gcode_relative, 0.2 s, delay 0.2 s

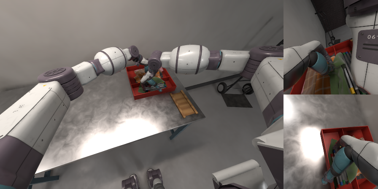R 607 -210 67, -31 -36 -88, 58 66 -47, 86, tips 21 -14 151, 21 130 153, 9 54 93. L 745 -254 81, -18 -16 -97, -14 98 -13, 0, tips 20 -48 151, 25 -66 153, 8 -56 79. Base. Head -14 54. Camera 163 -18 673, 56 -14 -81, -25 -97 0

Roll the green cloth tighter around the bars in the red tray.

T1 G91 G1 X-0.8 Y0.8 Z-3.4 A0.0 B0.0 C0.0 S85.6
